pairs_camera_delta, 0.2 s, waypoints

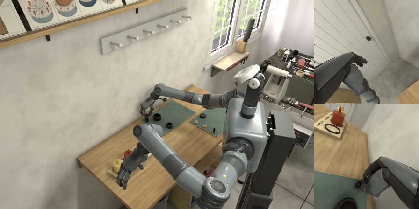R -71 74 1937, -2 80 60, -91 23 -34, 18, tips 16 29 123, 25 63 125, 6 63 124, -14 43 56. L -113 302 1160, -2 80 61, 74 -40 54, 96, tips 17 13 122, 29 -106 123, 6 -107 125, -18 -107 121. Camera 2169, 2 -80 -60

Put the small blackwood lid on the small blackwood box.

R: position x=+0 y=+11 z=+8 rotation rx=+0.2 ry=+0.1 rz=-0.1 grip=-15 thumb thumb_x=+2 thumb_y=+14 thumb_z=-4 index index_x=-1 index_y=-8 index_z=-2 middle middle_x=+0 middle_y=-8 middle_z=-3 ring ring_x=+0 ring_y=+0 ring_z=+0 | L: position x=+0 y=+0 z=+0
